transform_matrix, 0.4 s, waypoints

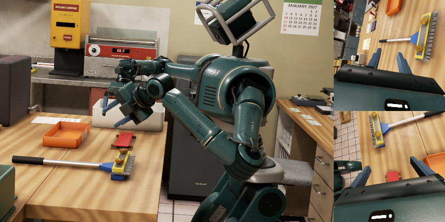R 415 -103 141, 13 65 -75, 98 -20 0, 110. L 465 257 202, 55 -63 -55, -63 12 -77, 44. Base. Camera 565 1830 518, -16 -97 -18, -99 15 7
right matrix: 0.151 0.980 0.132 0.415 0.732 -0.201 0.651 -0.103 0.664 -0.002 -0.748 0.141; gripper: 0.110
left matrix: -0.545 -0.629 0.553 0.465 -0.771 0.119 -0.625 0.257 0.328 -0.768 -0.550 0.202; gripper: 0.044
base: 0.000 0.000 0.000

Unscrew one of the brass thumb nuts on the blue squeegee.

right matrix: 0.152 0.980 0.131 0.415 0.732 -0.201 0.651 -0.103 0.665 -0.003 -0.747 0.141
left matrix: -0.888 -0.296 0.353 0.474 -0.429 0.809 -0.402 0.238 -0.166 -0.508 -0.845 0.156
